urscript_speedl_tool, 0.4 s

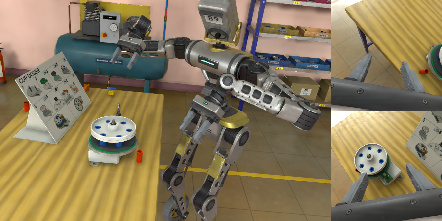R -151 425 1299, -36 72 -59, -85 0 53, 79. L 130 519 919, -53 74 -41, -61 0 79, 60. Base. Camera 761, 4 44 90, 100 -9 0

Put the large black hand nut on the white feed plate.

speedl(in_tool([-0.073, 0.189, -0.074, -0.21, 0.04, 0.21]), a=5) # right
rq_move(72) # right
speedl(in_tool([0.000, 0.000, 0.000, 0.00, 0.00, 0.00]), a=5) # left
rq_move(115) # left
set_base([0.000, 0.000, 0.000])
